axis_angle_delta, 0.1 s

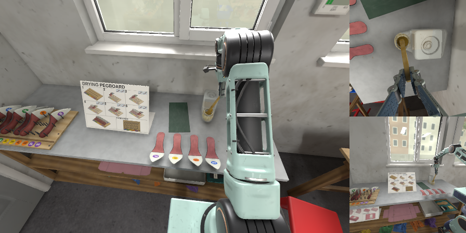R 666 -62 224, 3 -21 -98, 100 9 1, 13. Base. Head 6 49. Camera -2 143 762, 66 7 -75, 10 -99 0

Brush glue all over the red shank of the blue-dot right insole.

position: 0.0 0.3 1.2; rotation: -0.99 -0.10 0.00 2.0; gripper: 0.9
base: 0.0 0.0 0.0
head: -0.2 -0.1
